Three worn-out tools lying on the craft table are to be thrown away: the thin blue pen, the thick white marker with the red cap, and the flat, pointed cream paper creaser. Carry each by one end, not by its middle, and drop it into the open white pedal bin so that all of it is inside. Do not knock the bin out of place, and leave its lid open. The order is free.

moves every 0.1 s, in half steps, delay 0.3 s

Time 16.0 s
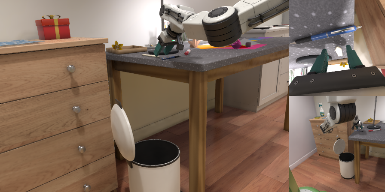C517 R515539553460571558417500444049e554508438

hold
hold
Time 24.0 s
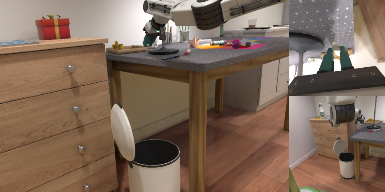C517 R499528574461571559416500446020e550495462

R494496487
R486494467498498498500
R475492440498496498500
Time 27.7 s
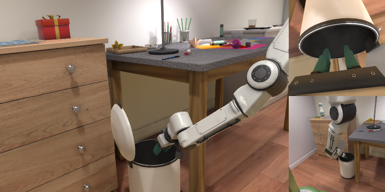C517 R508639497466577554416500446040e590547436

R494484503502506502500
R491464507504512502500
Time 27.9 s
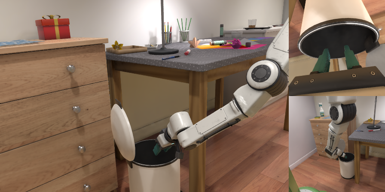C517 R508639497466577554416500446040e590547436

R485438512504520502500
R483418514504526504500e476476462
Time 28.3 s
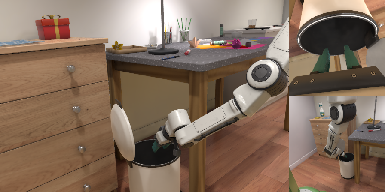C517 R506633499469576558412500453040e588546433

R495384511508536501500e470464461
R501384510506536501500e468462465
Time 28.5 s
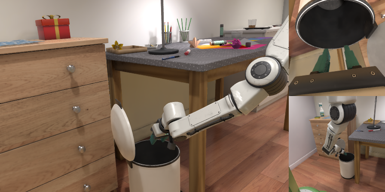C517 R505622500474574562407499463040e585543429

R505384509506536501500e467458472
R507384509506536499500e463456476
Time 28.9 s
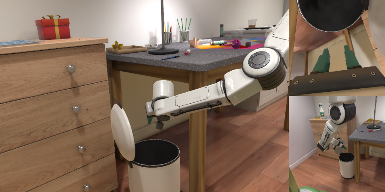C517 R504598502491571570401499488040e579535421

R516384514502538500500
R518386516502536500500e458444499
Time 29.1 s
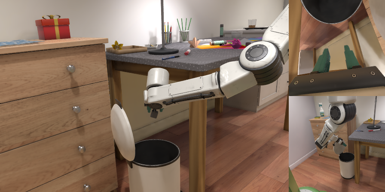C517 R505586503500570572400499501040e575530419

R520388520502536502500e456440503
R521388524500536502500e455438513
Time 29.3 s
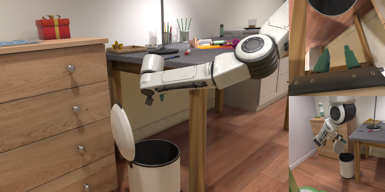C517 R507574504510570571401499514040e570525418

R522392532500538500500e453438527
R522396538498538500500e454436537
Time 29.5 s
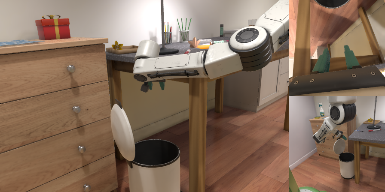C517 R509562506518569570404498527040e566519418

R523402546498536502500e455436547
R522408554498536504500
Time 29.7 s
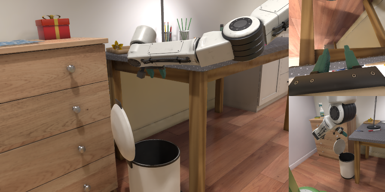C517 R511551509527570566408498540040e561512420

R521426560498534502500
R519444566498530502500
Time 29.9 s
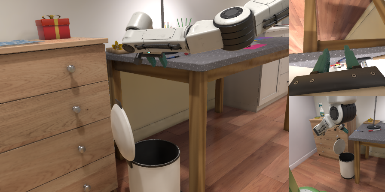C517 R514540514535570562415497552040e556505425

R517472566498526504500
R515498559496522504500
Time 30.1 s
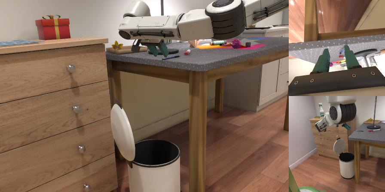C517 R516532520542571556422497562040e552499432

R513524547496520504500
R512540533498518504500
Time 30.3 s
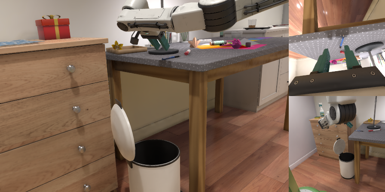C517 R517528527546572551429496570040e550495441

R510544521500512502500
R507538511
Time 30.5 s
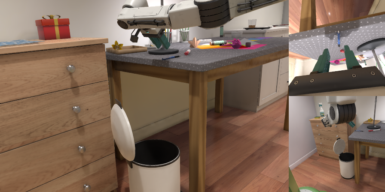C517 R519530533549574547434496575040e549494448

R505528506e502508502
R502518502
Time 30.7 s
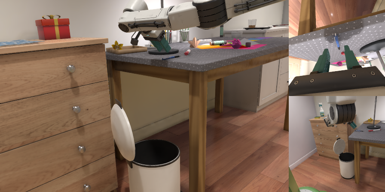C517 R520535535551574544438496578040e549495452

hold
hold
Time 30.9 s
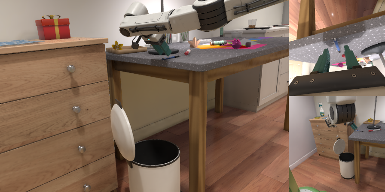C517 R520538536551574544438496579040e550497453

hold
R498508500498498500481
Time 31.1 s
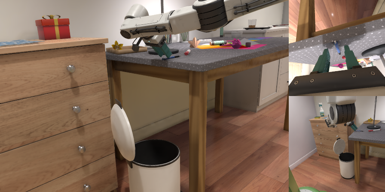C517 R521539536551574544438496579040e550497453

R498514502498498500460
R498512502
hold
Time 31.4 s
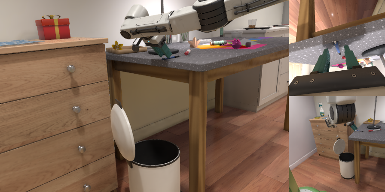C517 R520539536551574544438496578040e550497453

hold
hold
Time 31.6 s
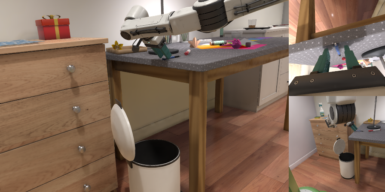C517 R520541536550574544437497578038e550497453

hold
hold
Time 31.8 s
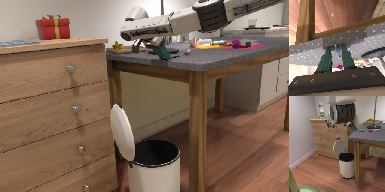C517 R520541536551574544437497578020e550497453

hold
R502496500
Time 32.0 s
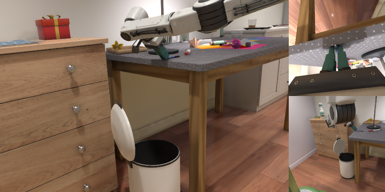C517 R520541536551574544437497578010e550497453

R502482500
R500466500
R500452500
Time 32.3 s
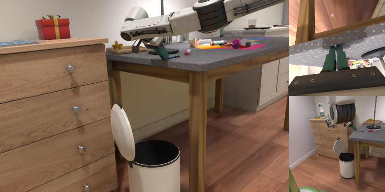C517 R520541536550574544437497578010e550497453

R500446500
R500452500
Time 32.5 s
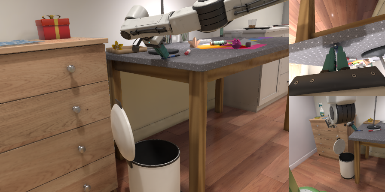C517 R520538536550574544438497578010e550496453

R500464500
R500480500
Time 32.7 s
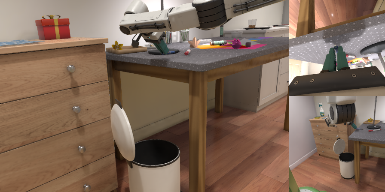C517 R520532536550575544437496578010e549494452

hold
hold
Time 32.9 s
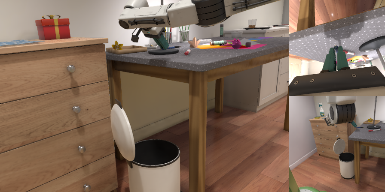C517 R520528536550574544438496578010e548492452

hold
hold
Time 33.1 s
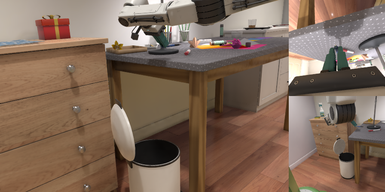C517 R520528536550574544437497578010e548492452

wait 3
R497500488500496500500
R491500471500488500500e500506460
R482498448502480498500e502510431
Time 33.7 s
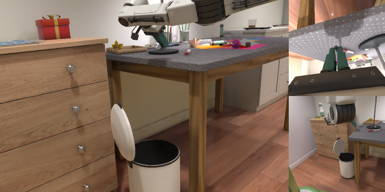C517 R520528536550574544437497578010e548492452

R476498430502472496500e509518415
R468500415502466496500e515520402
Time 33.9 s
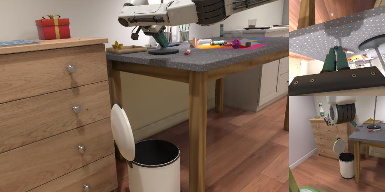C517 R519528534549575546435497576010e548493448

R463502405502464496500
R461510400502462498500
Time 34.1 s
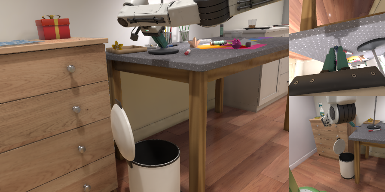C517 R517528526545574551427497569010e549494440

R461520400502462498500
R464534411502466498500
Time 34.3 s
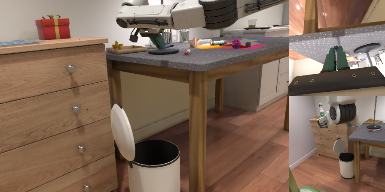C517 R513528517539573557419498558010e552496429

R468554429500468498500e536532444
R476576450500468498500e538542458
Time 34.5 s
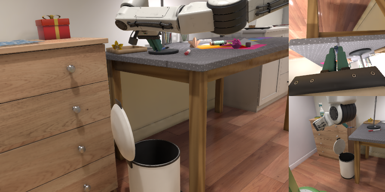C517 R509530506531572562411498546010e556500419

R482594466500468500500e543554467
R490606483500468500500e544564479
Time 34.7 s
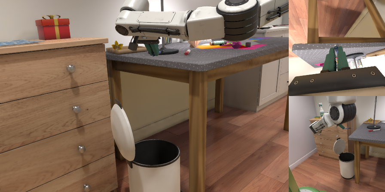C517 R506535498524572566407498536010e559504414

R495610492500466500500e545564487
R498612500500466500500e546564495
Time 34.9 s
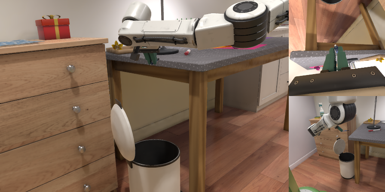C517 R504545494516572568403499524010e564509410

R500614502498468500500e545562503
R502614504498470500500e543558509
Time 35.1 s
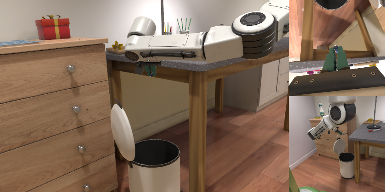C517 R503557493508571569401499512010e568516409

R505612506498470500500e542554513
R505612508498470500500e540552518
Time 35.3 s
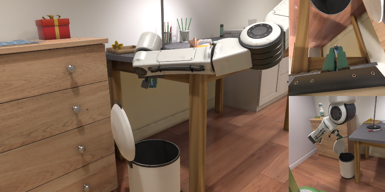C517 R503569494500572570400499501010e573523409

R505614508498470498500e539550524
R507614505496472498500e535546528
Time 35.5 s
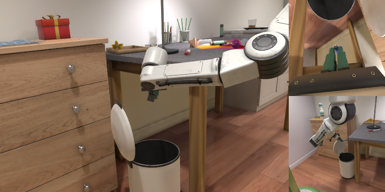C517 R503581494493572569401499490010e578528411

R509612505496474500500e532542535
R509612505496474500500e528540539
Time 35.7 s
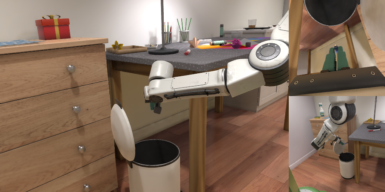C517 R504593495486572567402500479010e581534413

R509612505496474498500e523536548
R509608505496476498500e518532552
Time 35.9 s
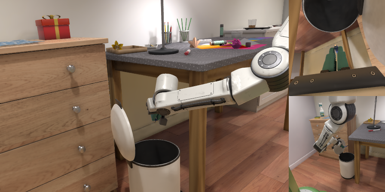C517 R505605496479573565405500470010e585538417

R507600505496478498500e514526557
R506586503496482498500e508520555
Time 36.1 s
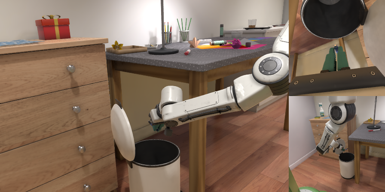C517 R506617496474574562408500461010e587542422

R506570501496486500539e504512550
R502548502498490500500e502508540
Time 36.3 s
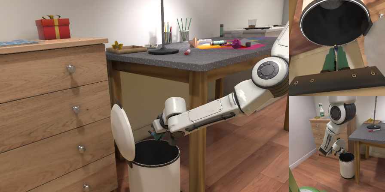C517 R506627497470575559411500454010e589545428

R504534502498494500500e501506530
R500516500
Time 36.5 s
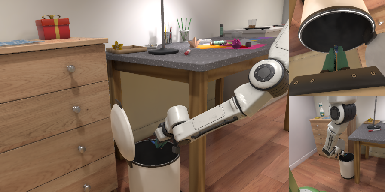C517 R507635497467576556414500450010e589547433

R500506500500498500500
R500500500
